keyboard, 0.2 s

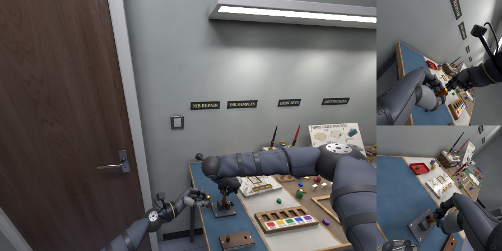R 161 485 426, -1 100 1, 86 0 52, 0, tips 8 39 123, 23 48 124, 6 57 125, -11 43 56, -22 42 51. L 77 487 397, 99 5 -11, -11 0 -99, 12, tips 15 -31 124, 21 -58 125, 4 -59 125, -12 -57 121, -27 -55 109. Base. Camera 593, 0 36 93, 100 0 0

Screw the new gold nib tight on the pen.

R> thumb 1 0 0 L> x12
